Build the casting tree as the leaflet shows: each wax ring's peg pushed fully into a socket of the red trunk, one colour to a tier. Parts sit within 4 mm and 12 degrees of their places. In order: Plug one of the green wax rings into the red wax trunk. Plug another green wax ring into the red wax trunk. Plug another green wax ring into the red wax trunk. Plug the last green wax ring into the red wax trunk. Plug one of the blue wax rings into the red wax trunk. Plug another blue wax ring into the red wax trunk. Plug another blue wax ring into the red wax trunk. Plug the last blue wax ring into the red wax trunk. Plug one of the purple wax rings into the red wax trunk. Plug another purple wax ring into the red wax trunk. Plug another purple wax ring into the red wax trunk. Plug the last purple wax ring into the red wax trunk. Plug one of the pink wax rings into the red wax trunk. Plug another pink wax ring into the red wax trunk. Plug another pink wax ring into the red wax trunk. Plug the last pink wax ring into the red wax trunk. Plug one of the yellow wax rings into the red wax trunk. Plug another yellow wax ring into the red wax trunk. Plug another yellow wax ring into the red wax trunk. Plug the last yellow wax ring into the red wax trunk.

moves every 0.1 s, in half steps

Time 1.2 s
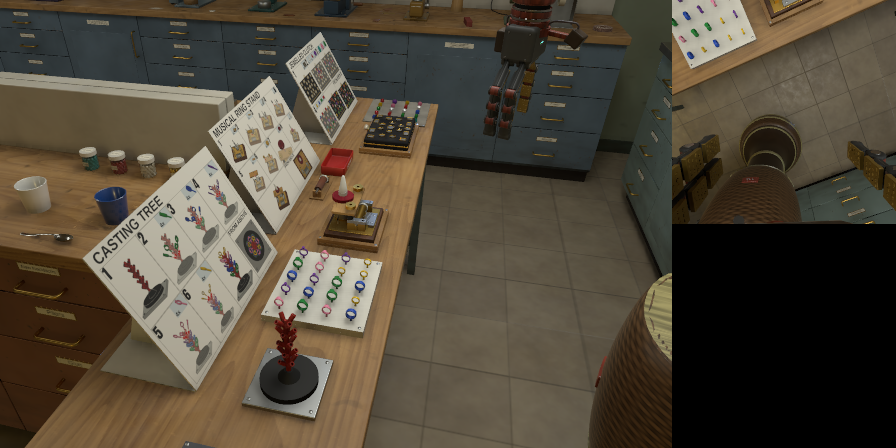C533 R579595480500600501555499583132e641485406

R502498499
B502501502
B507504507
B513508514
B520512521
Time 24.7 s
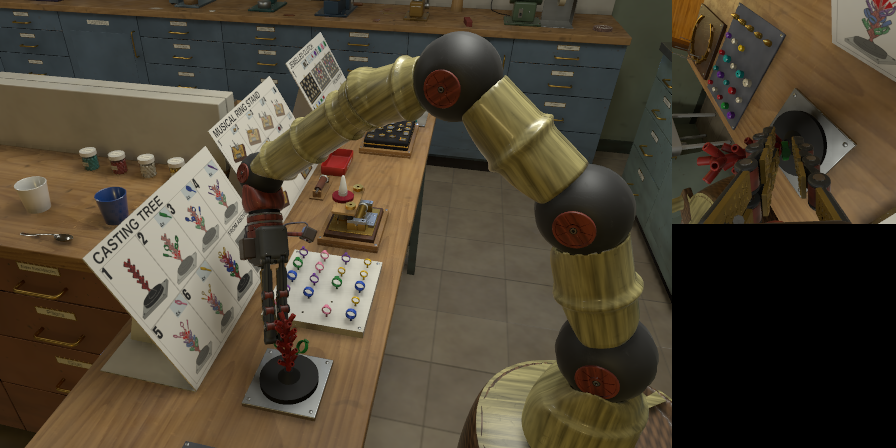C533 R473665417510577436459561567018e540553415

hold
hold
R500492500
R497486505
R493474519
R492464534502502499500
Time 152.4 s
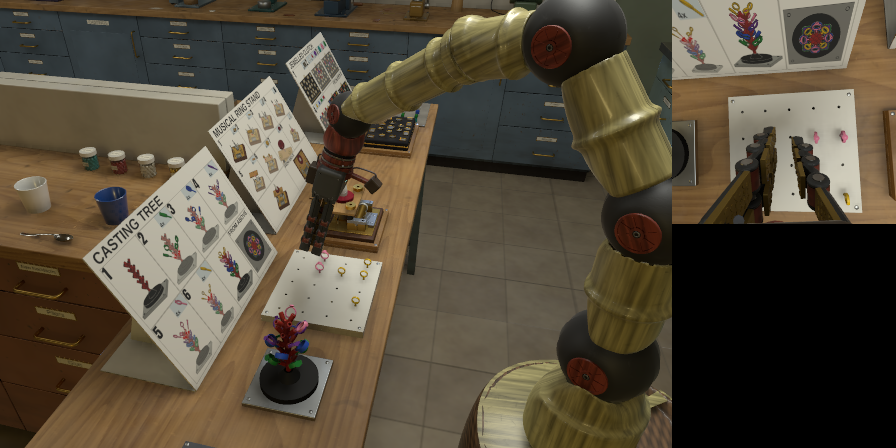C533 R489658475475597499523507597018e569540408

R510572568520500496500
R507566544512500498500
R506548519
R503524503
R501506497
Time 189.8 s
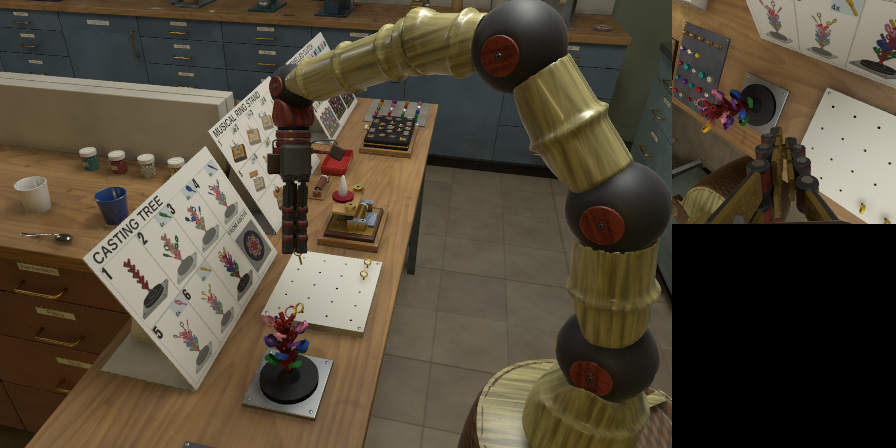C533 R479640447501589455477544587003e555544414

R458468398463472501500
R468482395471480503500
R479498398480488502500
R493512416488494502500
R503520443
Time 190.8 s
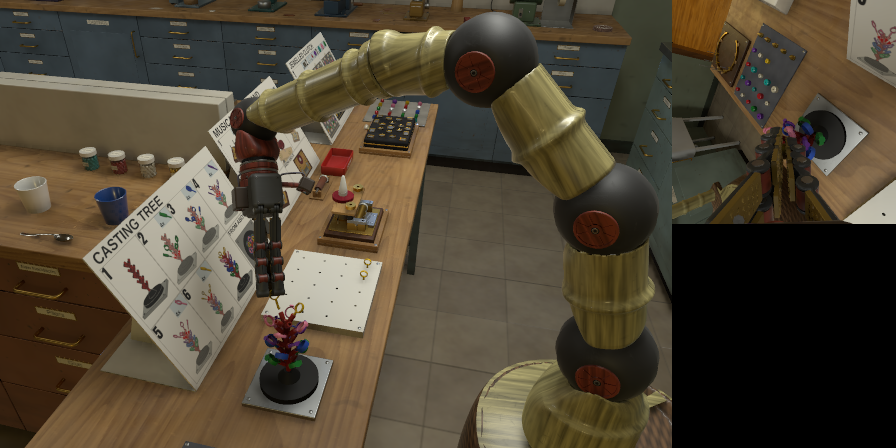C533 R472640418510577437463562569003e548547411

hold
hold
hold
R502498499
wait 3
R504498499
R505500496
R505502496
R505502494
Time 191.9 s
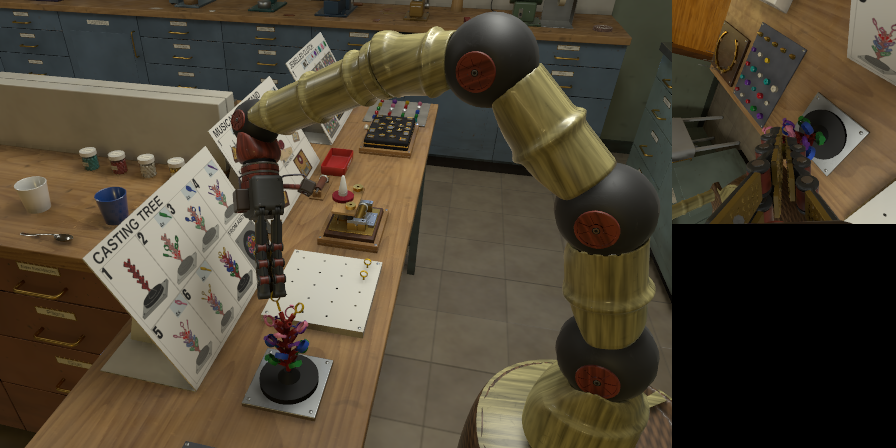C533 R473641418510577437463562569003e548547411

R505502494
R505500494
R503500497
hold
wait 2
R505500496
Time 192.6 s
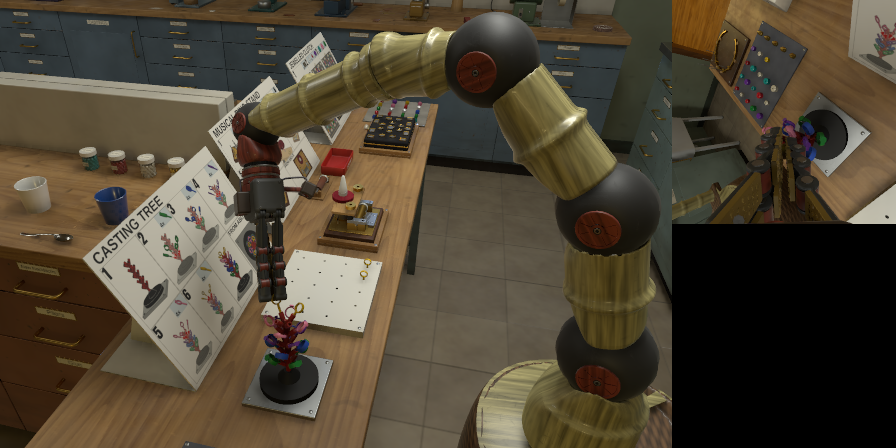C533 R473642417510577437463562569003e548547410

R506506492
R508508491
R506506492
hold
hold
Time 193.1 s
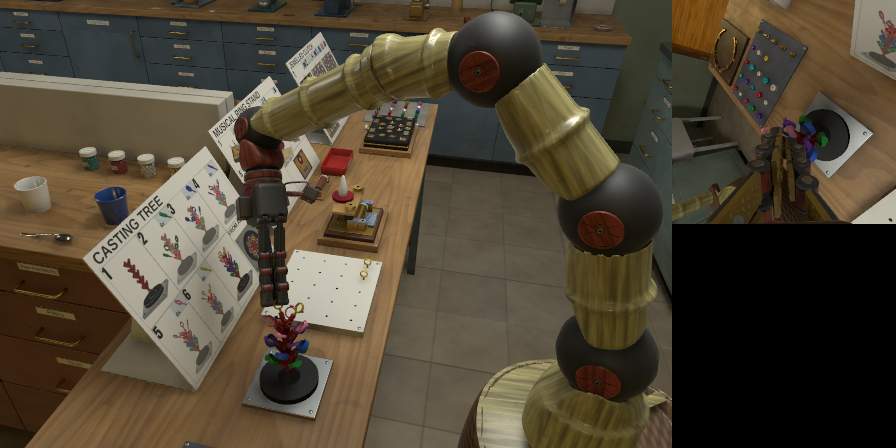C533 R474644416510577437463562570003e548547410

R501500497500500500510
R502498499500500500506
hold
hold
hold
hold
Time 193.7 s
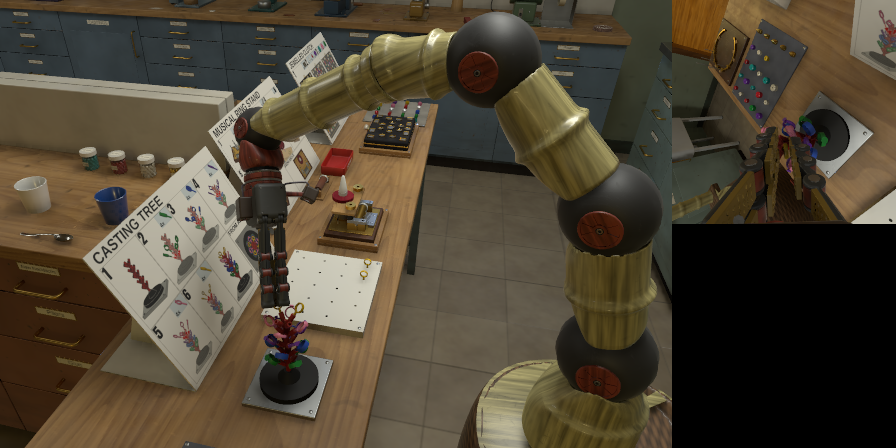C533 R474644416510577437463562569012e548547410

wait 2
R499492503
R499486509
R496474522
R497466539502502499500
R509468562506504500500
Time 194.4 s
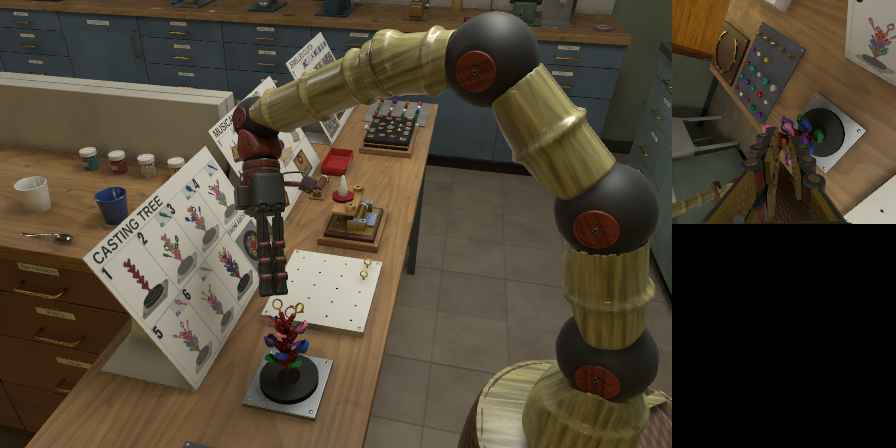C533 R473640421510577437464561570012e548547411

R528478584510508499500
R550498593518514499500
R564518593529522499500
R572536585540532500500
R575544580549540502500
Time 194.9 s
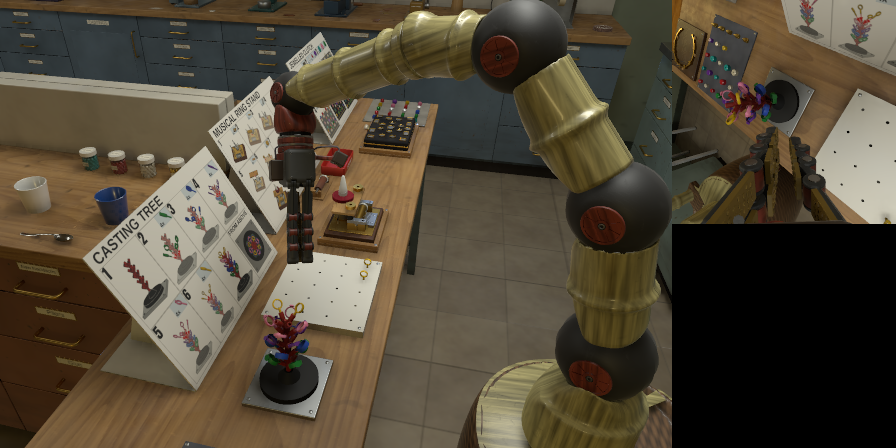C533 R485641444501588452476547585012e559543412

R573554574552546505500
R572558572551548509500
R570564572548546512500
R569566575540542515500
R565570576531532511500
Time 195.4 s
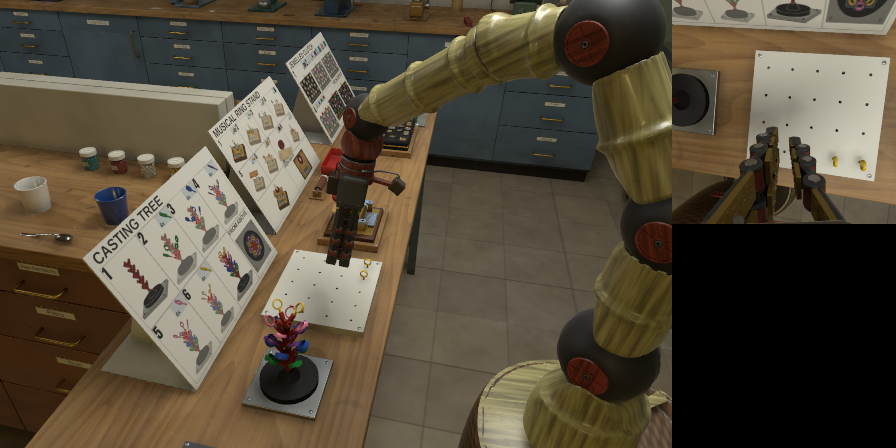C533 R501655461483598490509512599012e577537401

R560568573521522508500
R549560562514512504500
R538548549509508503500
R523532526
R511520507
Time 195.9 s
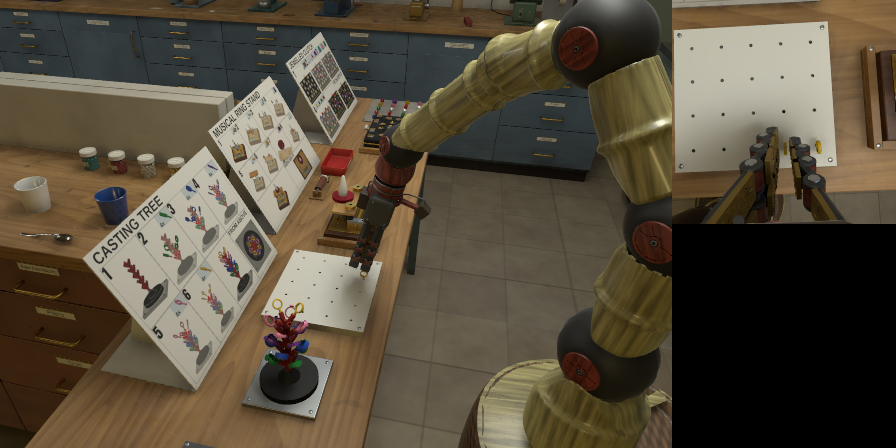C533 R514672478476597506523500597012e577540406

R504506499
hold
hold
hold
R501504497
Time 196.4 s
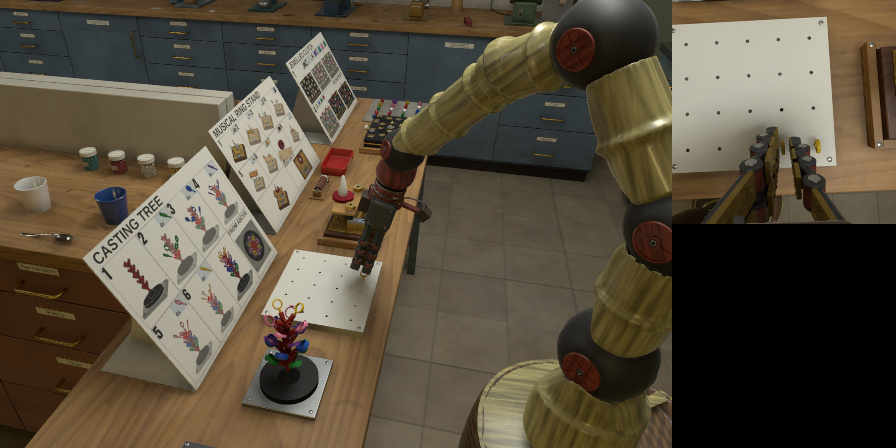C533 R514673478476597507524499597012e577541407

R499510496
R499516496
R501516497
R503510497
R501504497
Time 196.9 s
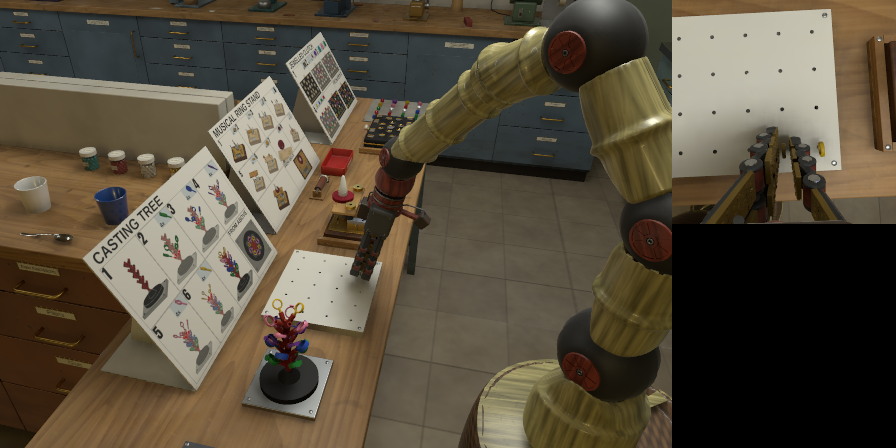C533 R514677478476597507524499597012e576542408

hold
R501498497
R501498497500500500488
hold
hold
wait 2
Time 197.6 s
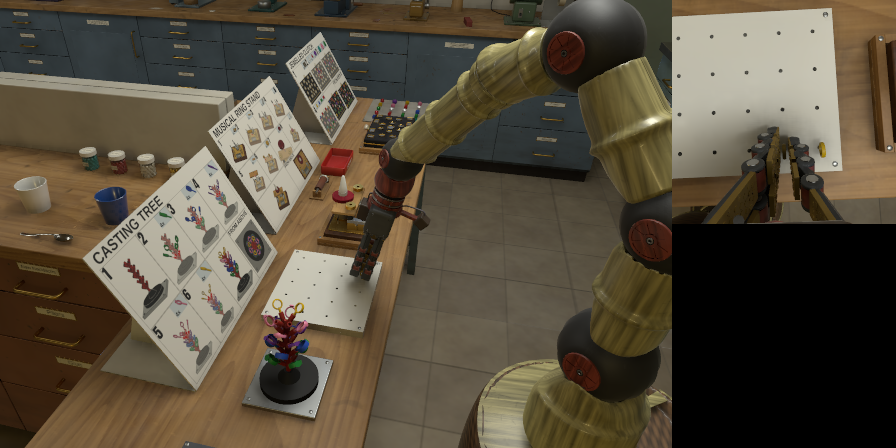C533 R514677478476597506524499597006e576542409

hold
hold
hold
hold
hold
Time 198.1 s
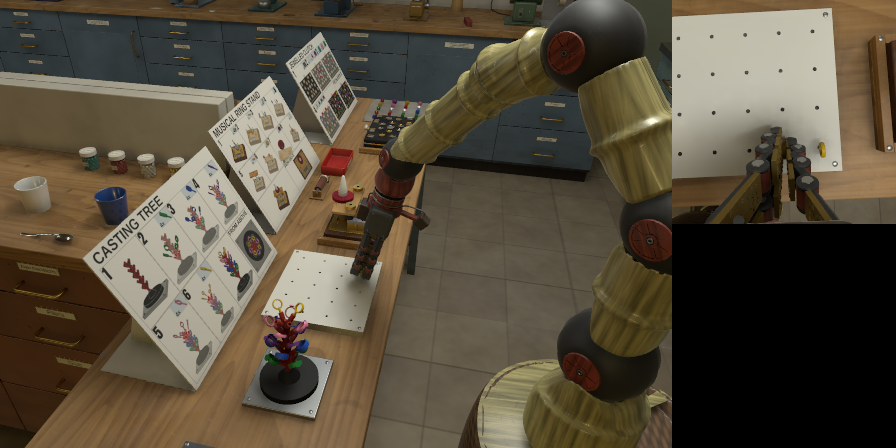C533 R514677478476597506524499597003e576542409

hold
hold
R502490499
R502484499
R501468497
R500454494
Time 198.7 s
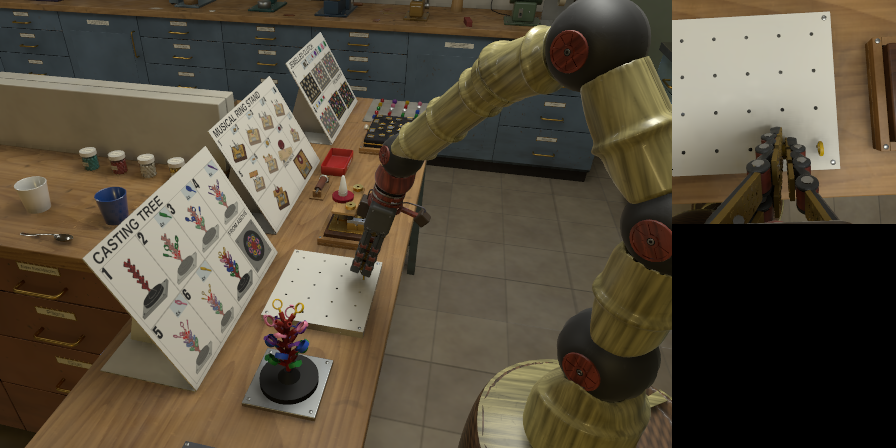C533 R514675478476597506524499597003e577541407

R492432480501502497500
R480420462503506495500
R463416442506510492500
R453424429507514489500
R449436424508520485500
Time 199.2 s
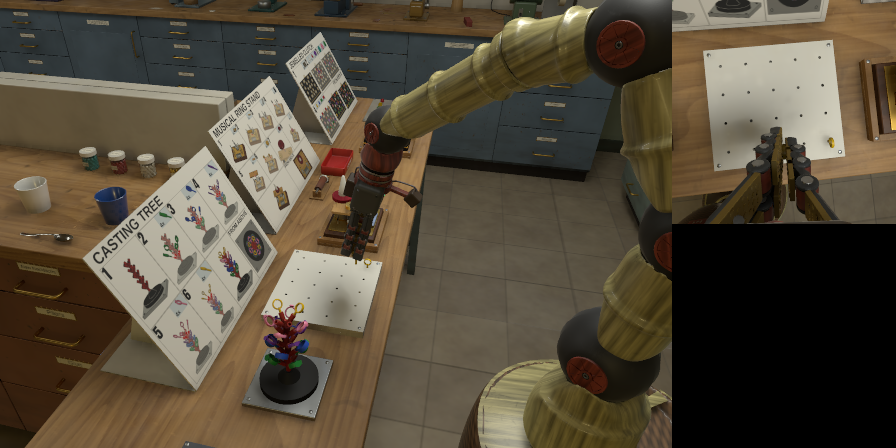C533 R509658469481597511529495596003e582536394

R452446425510524484500
R453450429514526483500
R453454431517528482500
R452454431521532481500
R448454428525534480500
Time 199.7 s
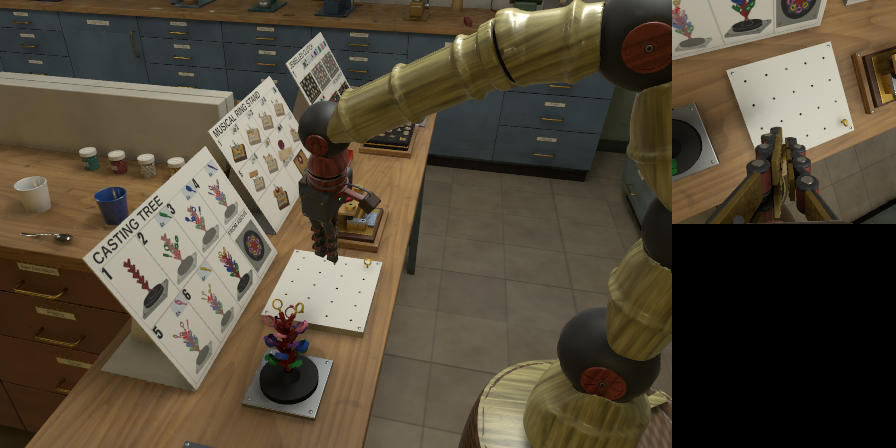C533 R494644449502596528550475583003e579534388

R444452421529538479500
R441450411531540480500
R438450406535538483500
R438456402533534486500
R442472399527526487500
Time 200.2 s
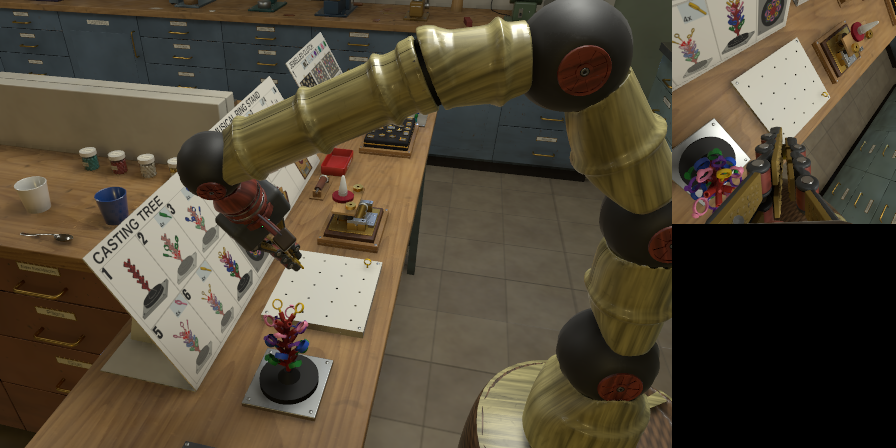C533 R479631426529582549566446552003e557539384

R446488399522520491500
R458516410515512493500
R470536423509508495500
R486548448503506497500
R497544470502504499500
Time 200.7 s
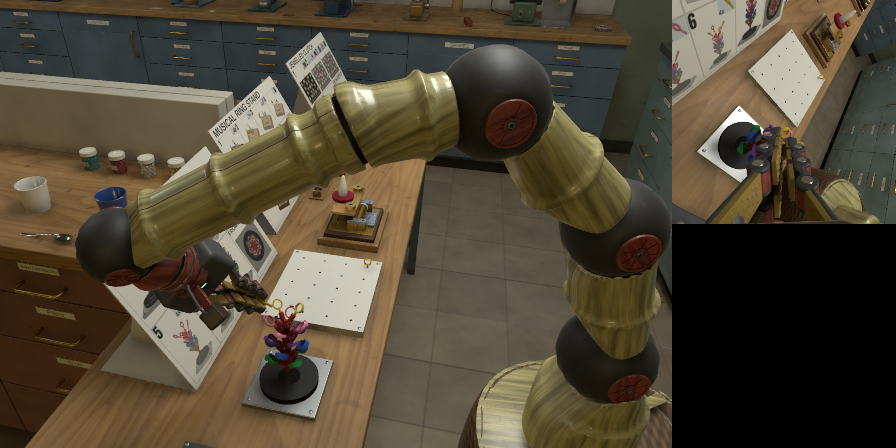C533 R468636404539573556568436536003e539547375

R506530492
R509514501
R508504504
hold
hold
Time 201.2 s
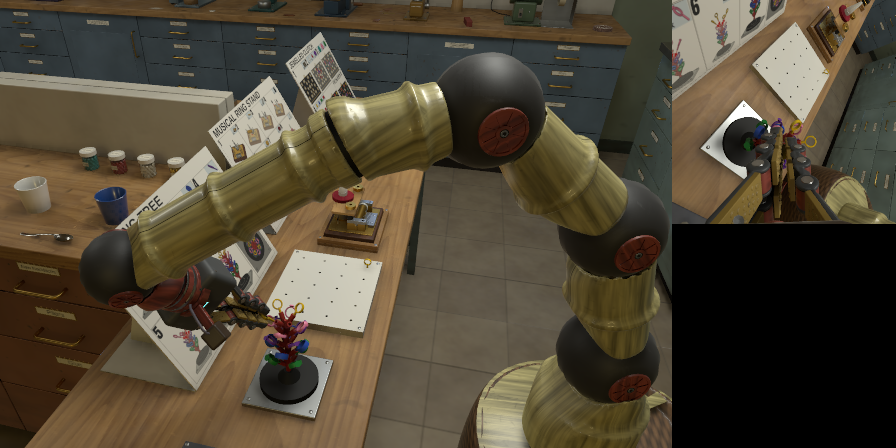C533 R469640403539573556568436536003e538548375

hold
hold
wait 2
R504496505
hold
hold
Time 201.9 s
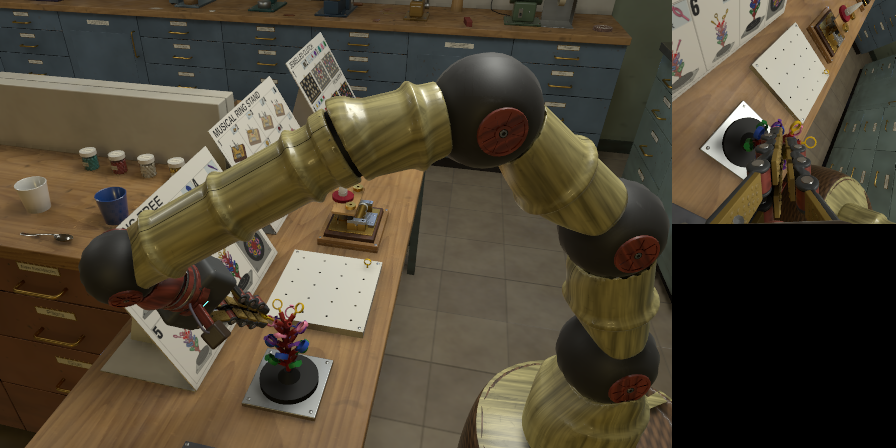C533 R469640403539573555568436536003e538548375

hold
R504500501
R505502503
R507502502
R506502505
R508502504
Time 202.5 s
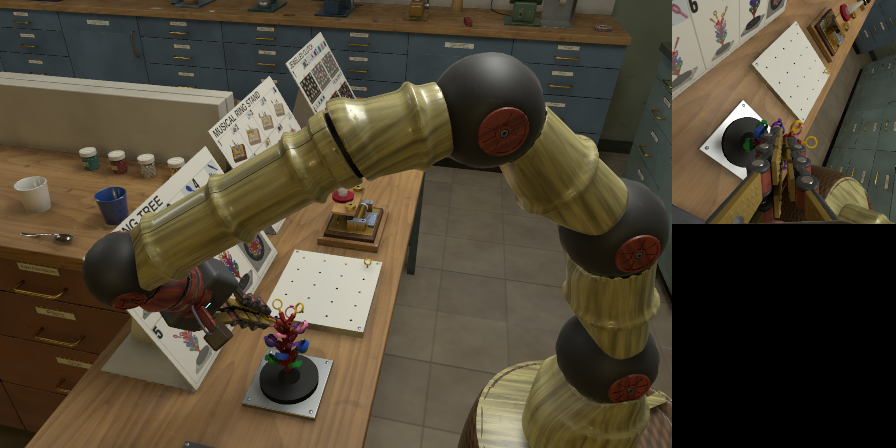C533 R469641403539573556568436536003e538548375

R506502505
R505500503
hold
hold
hold
R505500503
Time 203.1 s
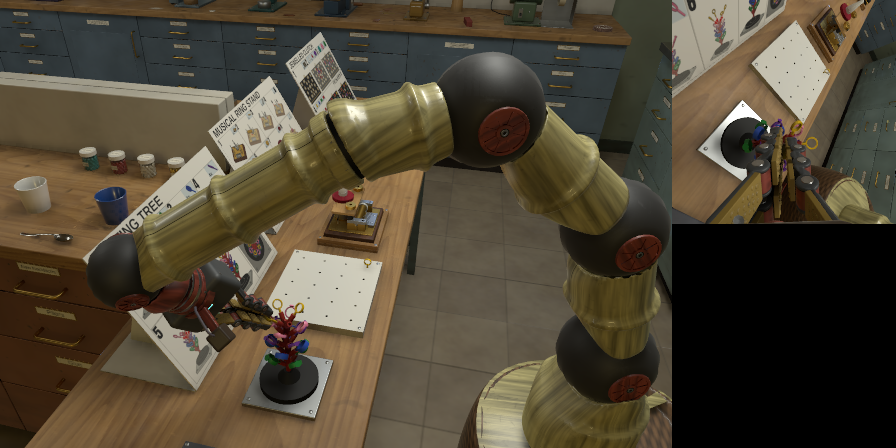C533 R470642404539573556568436536003e538548375

R510504505
R511508507
R510508505
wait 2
R503500501500500500510
R503498501500500500506
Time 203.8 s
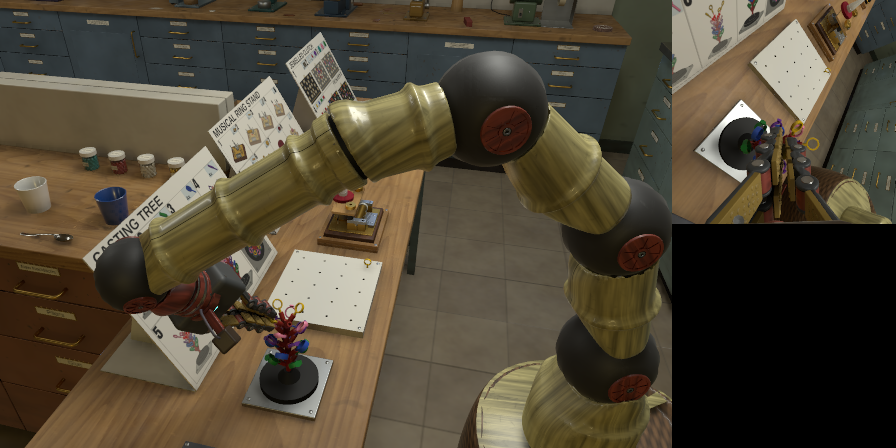C533 R471644405539573556568436536003e539548375

hold
hold
hold
hold
hold
hold
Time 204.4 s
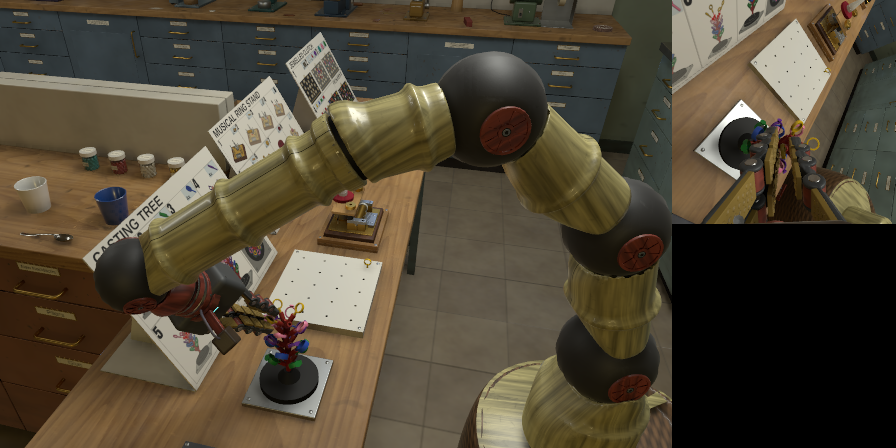C533 R471644405539573556568436536012e539548375

R499492498
R495486497
R491474497498500501500
R492462502
R505448524496498501500
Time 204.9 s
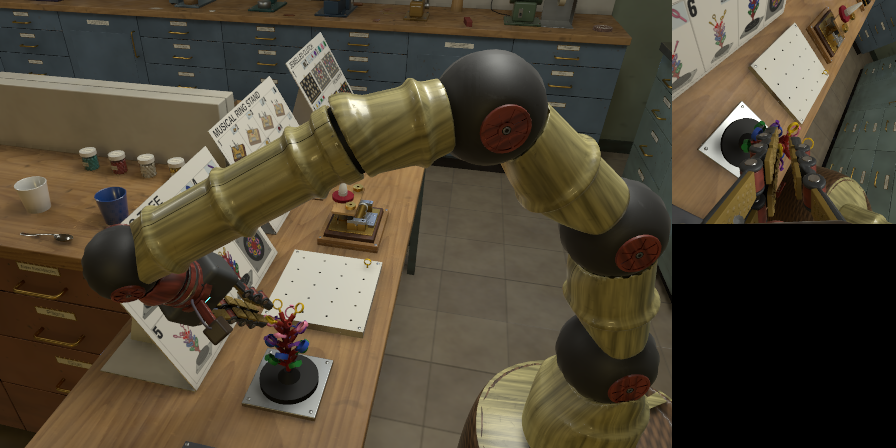C533 R469638404539574555568437536012e539548375

R523444547494496502500
R543456572490492503500
R556476587487490504500
R564502600481484506500
R565522603476478510500
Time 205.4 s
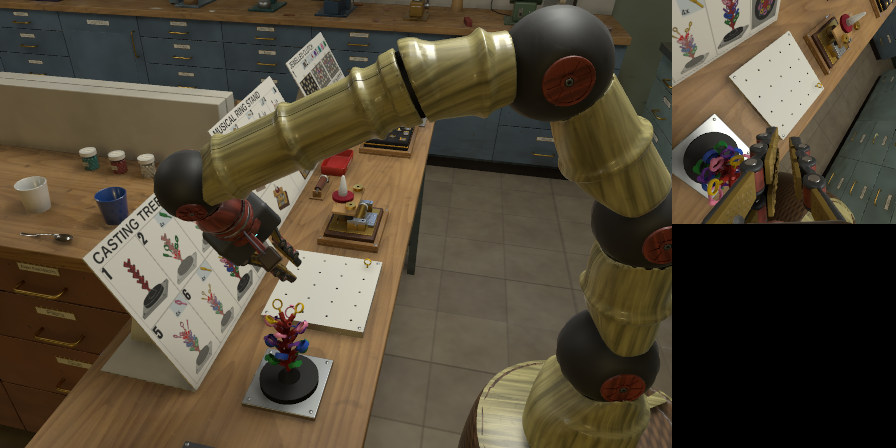C533 R481633425531582549566445550012e555540383

R565534603469470514500
R565540601465464517500
R561544596467462521500
R555544590469462522500
R549542583473464521500
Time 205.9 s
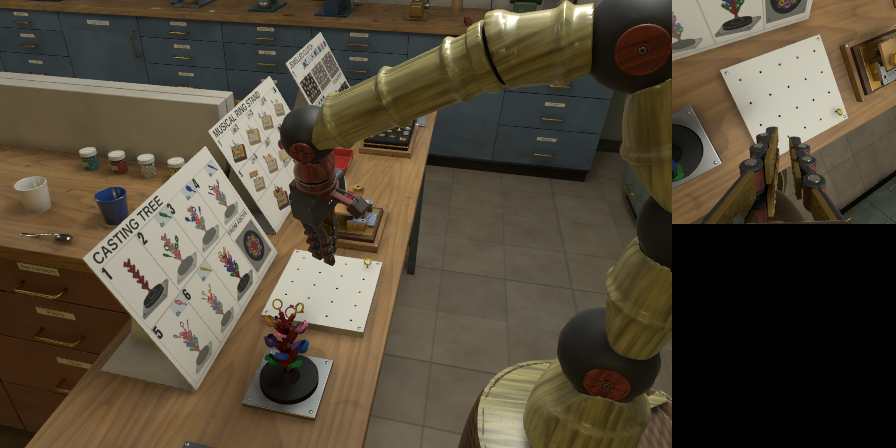C533 R495643448507595531554470579012e577535388

R545544578477466520500
R542544575481468520500
R542546575485472519500
R544550576488476516500
R544554581490478516500
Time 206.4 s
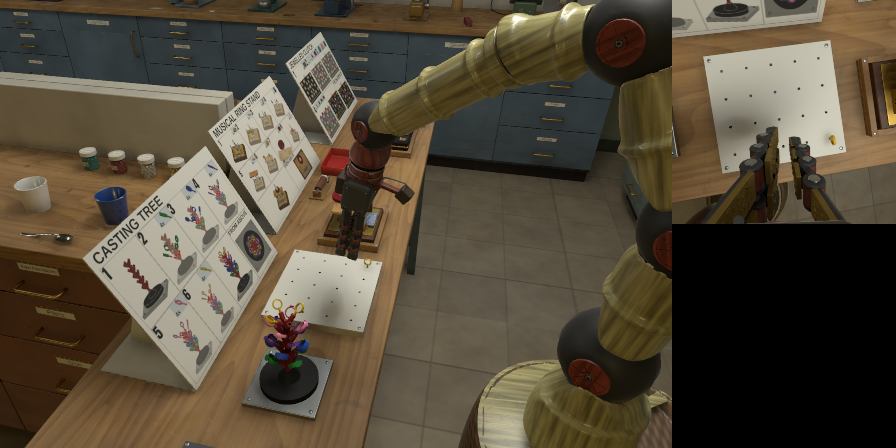C533 R507657470484598512532494595012e580535395

R545560585493482513500
R545562586495488510500
R539556572498492507500
R527544554
R515528529503498501500
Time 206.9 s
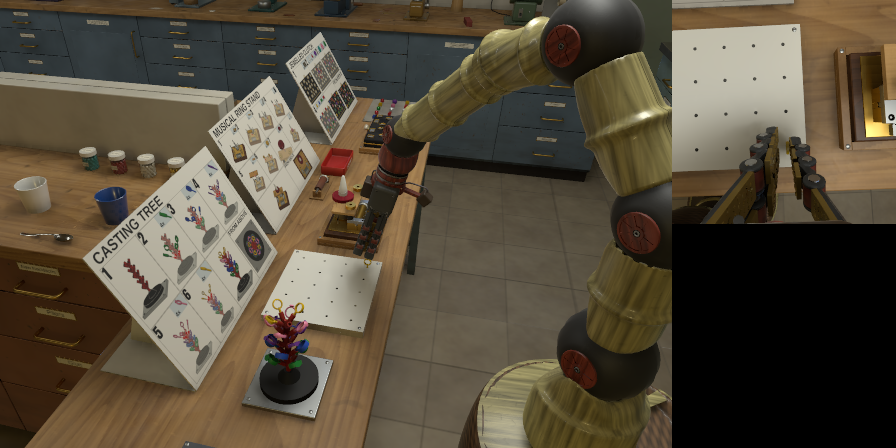C533 R516671488476597506523500597012e576541411

R507516508
R502504499
R501500497
hold
hold
hold
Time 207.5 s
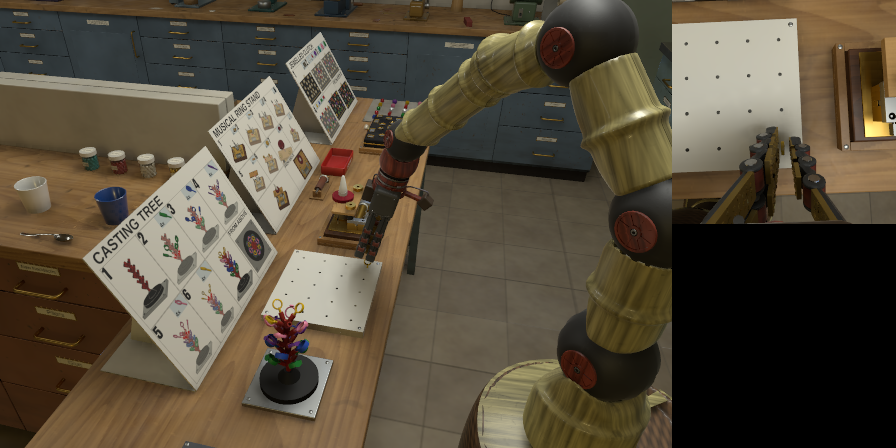C533 R517673489476597506523499597012e576542413

hold
R501496496
R500496494
R500496494
hold
hold
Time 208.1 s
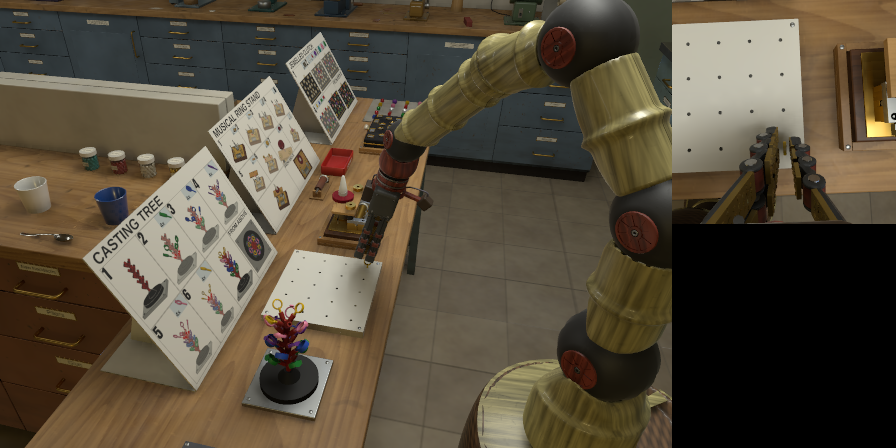C533 R516673488477597507523499597012e576542413

R501504497
R502510499
R502516499
R500514500
R501510497
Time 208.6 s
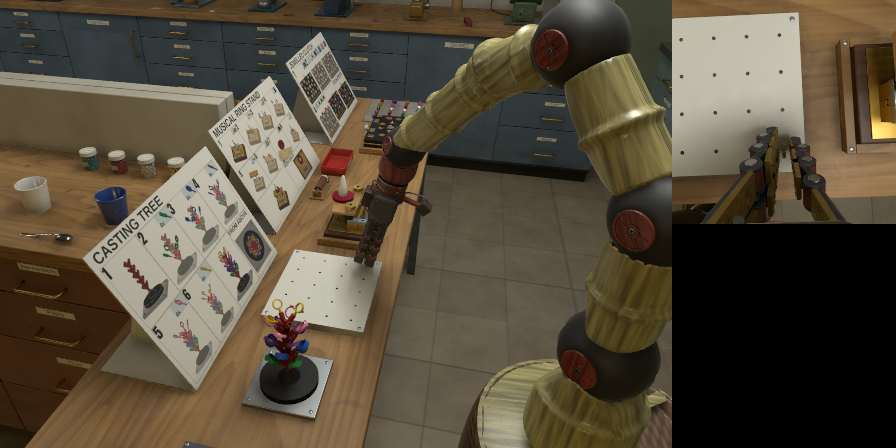C533 R516676489477597506523499597012e575543415

R501504497
hold
R501498497
R501498497501500502488
hold
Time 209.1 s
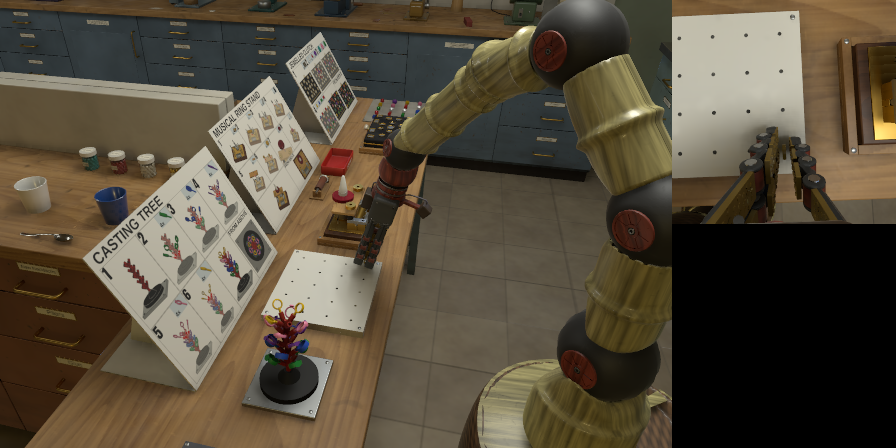C533 R516677488476597507523499597012e574544415

hold
hold
hold
hold
hold
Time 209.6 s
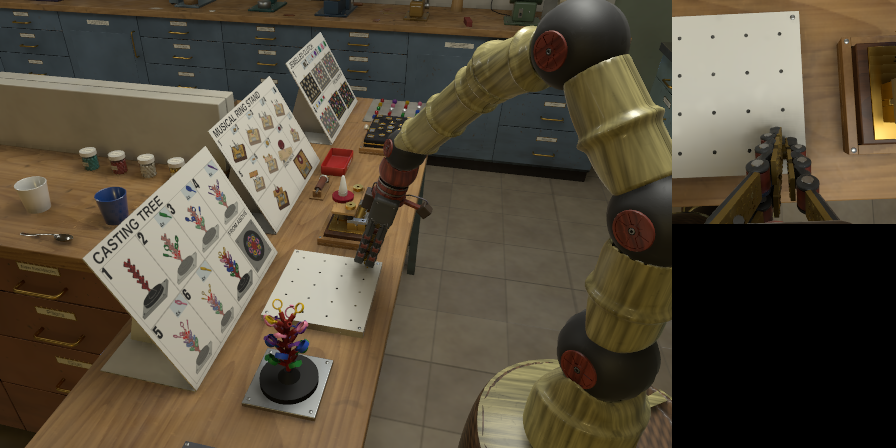C533 R516677488476597507523499597003e575544415

hold
hold
hold
hold
hold
R501490497
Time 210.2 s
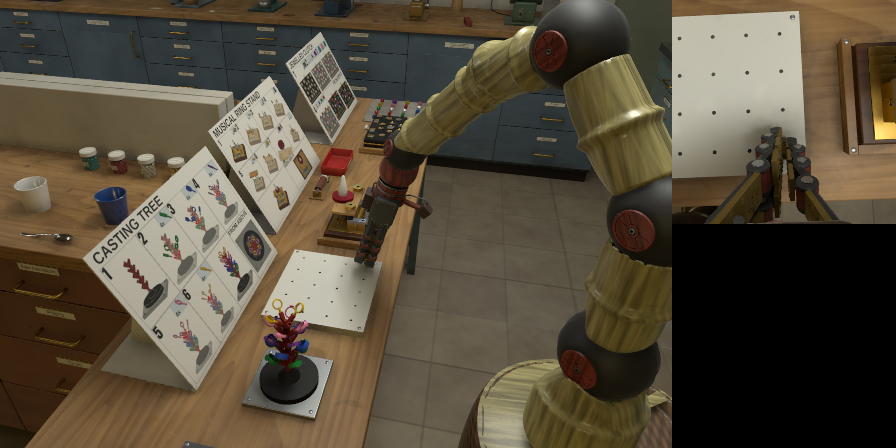C533 R516677488476597507523499597003e575544415

R501482497
R501468496
R501456489
R499442469500498500500
R497430442503494501500
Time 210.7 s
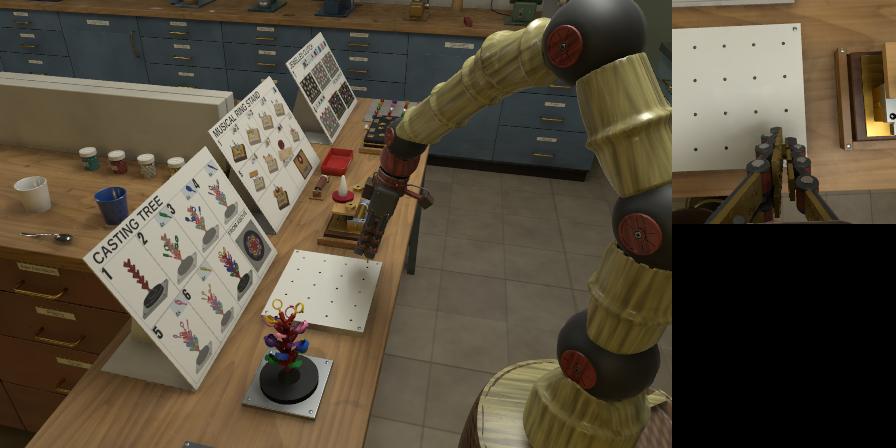C533 R516671487476597507523499597003e577540409

R494428414508490504500
R493432395510486505500
R491438388514480506500
R490444386518474509500
R489448384524466511500
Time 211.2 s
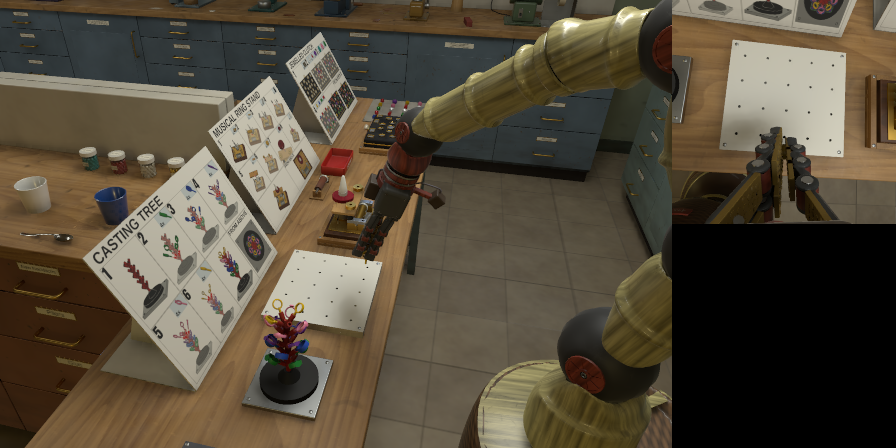C533 R514653461469594515509488599003e593534383

R489450382529462512500
R486452381535460510500
R485456383536458510500
R482462388536460508500
R478464396531466507500
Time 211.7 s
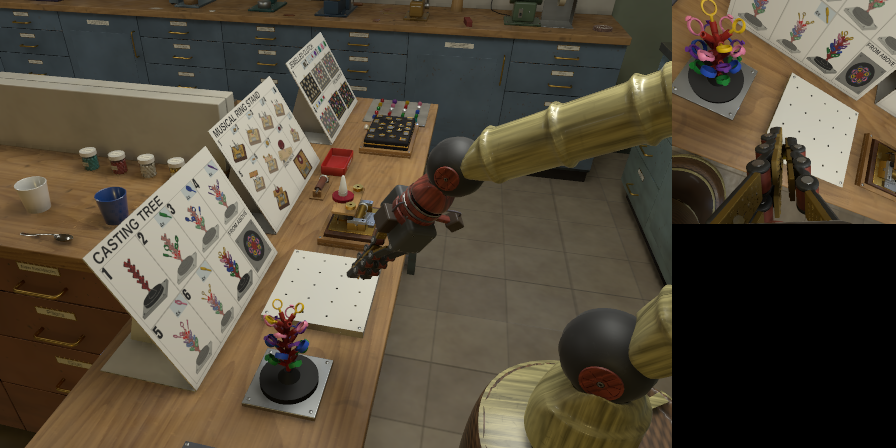C533 R510642431454584530479457588003e624539364

R474468401528472504500
R469472405524476503500
R457478409520480502500
R446482412515484502500
R432496423513486500500
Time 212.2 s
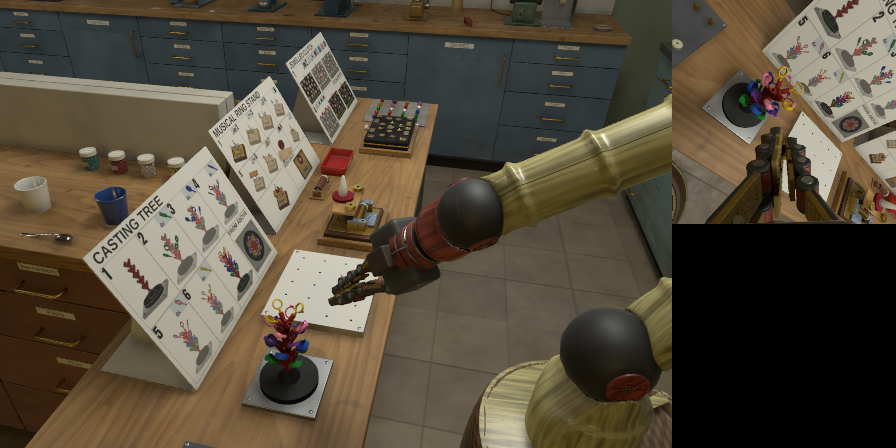C533 R501635406446575538466439571003e634544381

R419508435509490501500
R424520458507494502500
R440522483503496501500
R466518500501496502500
R488510508
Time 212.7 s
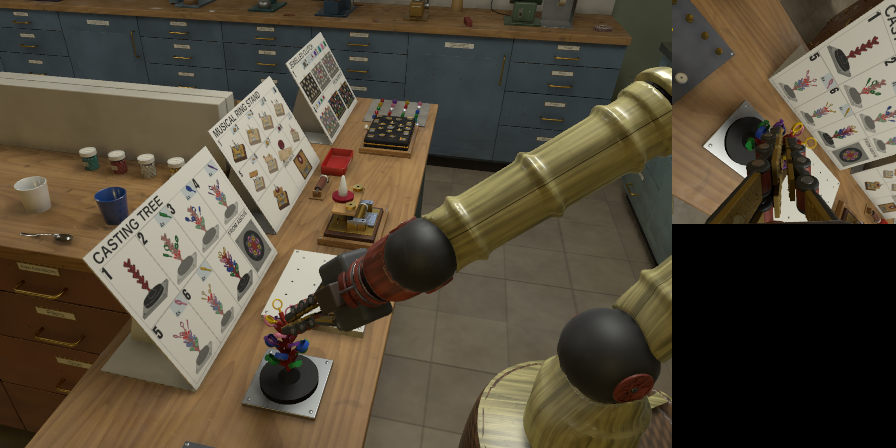C533 R485640397444573539462435566003e615541384

hold
R501498504
hold
hold
hold
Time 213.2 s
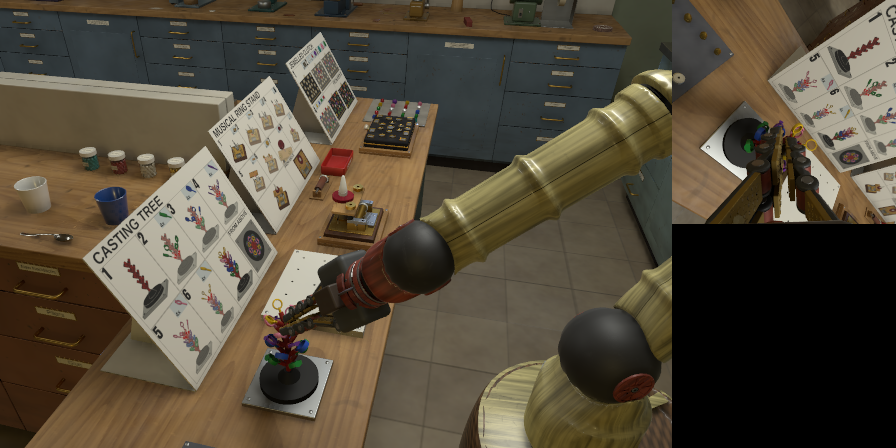C533 R484640398443573539462435566003e615542383

R503498501
hold
R504500505
R502500508
R500502508
R500502506
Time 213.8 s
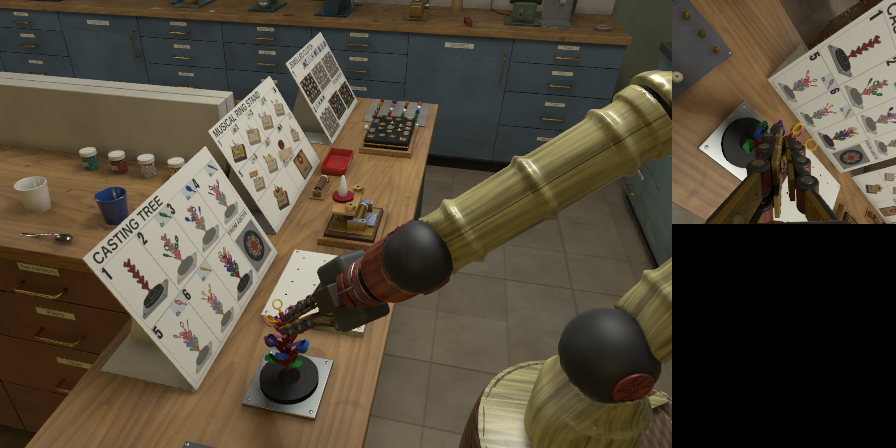C533 R484641399443573539462435566003e614542383

R499504504
R501502504
hold
hold
hold
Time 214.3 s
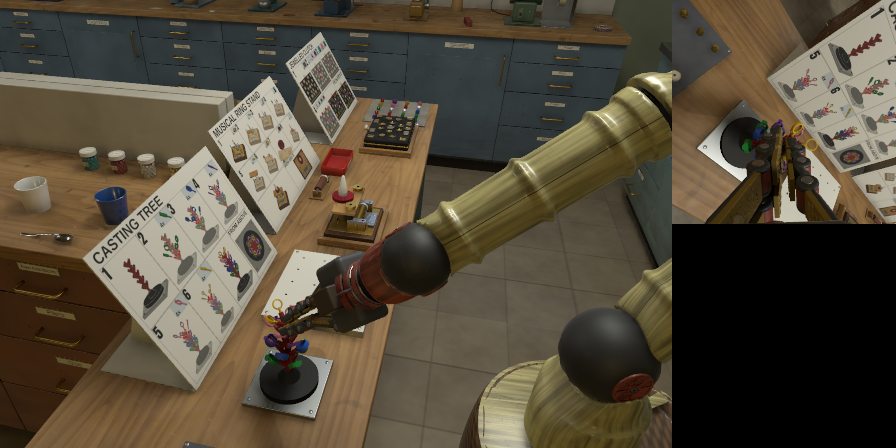C533 R484642399443572539462435566003e614542383

R499502504
R498506507
R497508509
R498506507
hold
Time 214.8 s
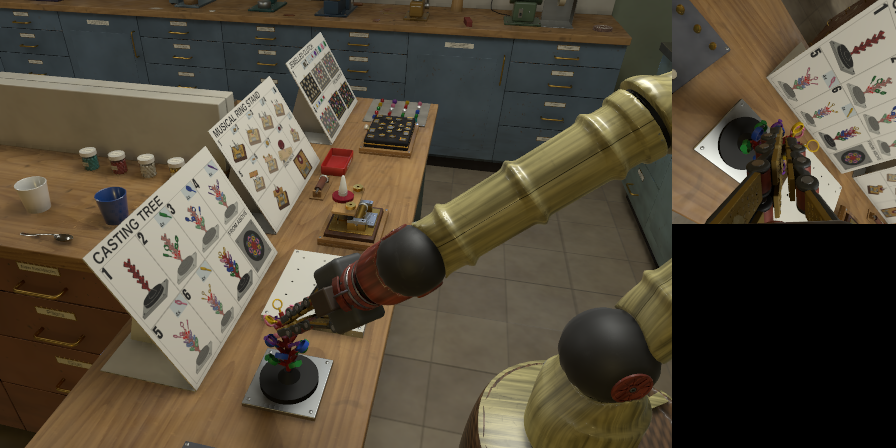C533 R483644400444573539462435566003e612542382

hold
R503498501500500500510
R503498501500500500506
hold
hold
hold
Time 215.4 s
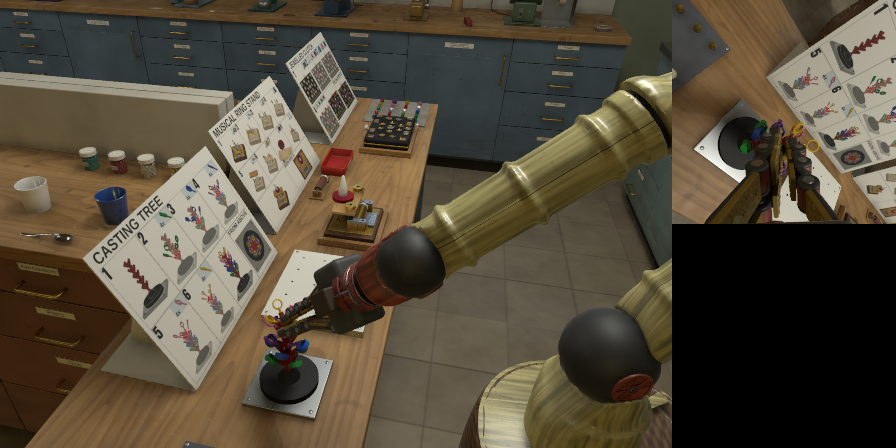C533 R483644400444572540462435566007e612542382

hold
hold
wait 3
R503496503
R504496505
hold
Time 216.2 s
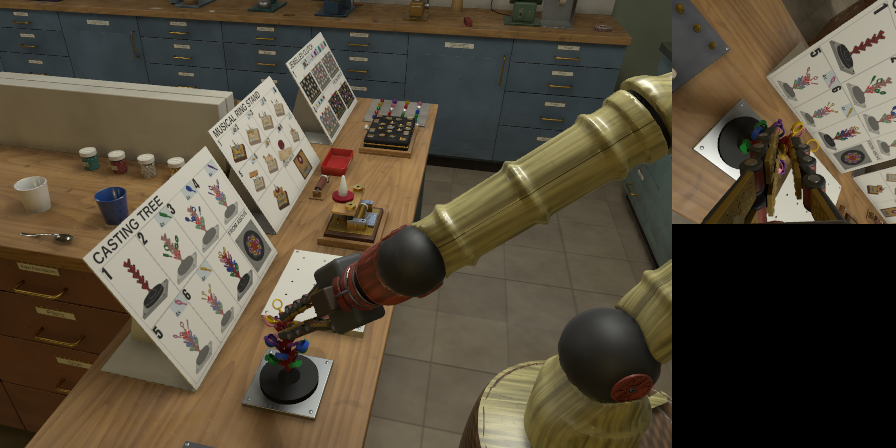C533 R483644401444572539462435566012e612542382

hold
R503498501
hold
R506494498
R507488496
R511474488
R513462481500500500540
